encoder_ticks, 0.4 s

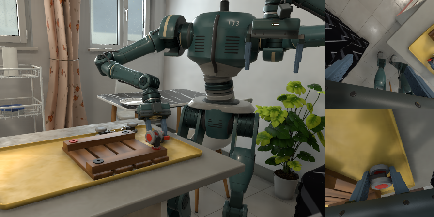R joints 49 53 -82 123 -141 53 32, 402 -110 20, 39 39 -84, -70 71 0, 41. L joints 92 49 -70 103 -84 110 -125, 442 232 285, 0 0 -100, 0 -100 0, 110. Torso joints 439. Base. Camera 1244 280 332, -89 -40 -22, -41 91 3
2606,2647,1120,3444,443,2656,2415,41,3091,2607,1251,3223,1095,3304,631,110,439,0,0,2048

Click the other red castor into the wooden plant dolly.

2664,2667,1139,3474,503,2706,2367,28,3091,2607,1251,3223,1095,3304,631,110,439,0,0,2048
